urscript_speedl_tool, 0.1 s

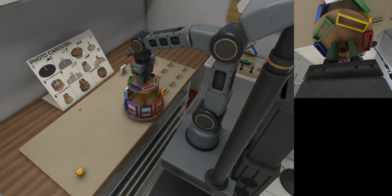R -24 566 721, 0 100 0, 61 0 79, 29. Base. Camera 770, -1 69 72, 100 1 0

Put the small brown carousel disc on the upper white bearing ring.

speedl(in_tool([-0.003, -0.006, 0.022, 0.00, 0.00, 0.00]), a=5)
rq_move(204)
set_base([0.000, 0.000, 0.00])
